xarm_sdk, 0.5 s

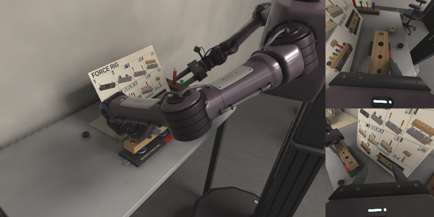R 439 -119 158, 67 47 -58, 57 -82 0, 70. L 457 155 74, -22 -77 -60, -96 28 0, 50. Base. Camera 165 864 684, 28 -78 -55, -93 -37 5
right.set_servo_cartesian([438.8, -119.2, 158.2, 180.0, -54.8, 34.9])
right.set_gripper_position(543)
left.set_servo_cartesian([457.4, 155.5, 73.9, 179.8, -53.0, -106.1])
left.set_gripper_position(385)
base.move(0.0, 0.0, 0.0)

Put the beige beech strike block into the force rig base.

right.set_servo_cartesian([438.6, -119.1, 158.4, 180.0, -54.9, 34.9])
left.set_servo_cartesian([457.7, 155.9, 64.1, 179.9, -53.0, -106.1])
left.set_gripper_position(307)
base.move(-0.2, -0.1, 0.0)
